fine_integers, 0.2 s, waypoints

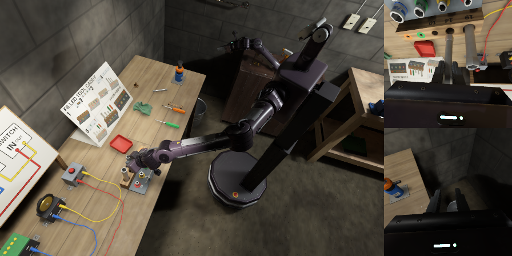R 643 -279 220, 83 3 -56, 3 -100 -1, 30. L 419 778 166, 64 10 -76, -15 99 1, 17. Base. Camera -28 1031 1100, 31 -52 -79, -76 -64 13
64281,-27879,22047,-27619,-324,-14585,3004,41851,77782,16612,-1746,24369,801,1694,0,0,0

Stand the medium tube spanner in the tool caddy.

64265,-27929,22048,-27608,-315,-14596,3004,41784,77796,15953,-1858,24311,778,0,10,6,0
